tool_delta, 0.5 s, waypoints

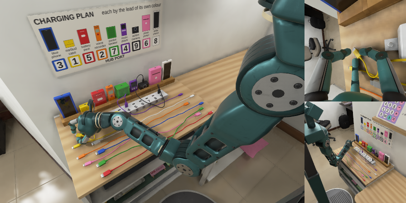R -308 571 424, -65 75 11, 74 66 -13, 24, tips 0 -21 152, 18 10 152, -17 10 152. Base. Camera 592, 1 67 74, 100 -1 0

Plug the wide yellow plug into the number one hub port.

R503501503500504504488t500505500i496498500m505497499
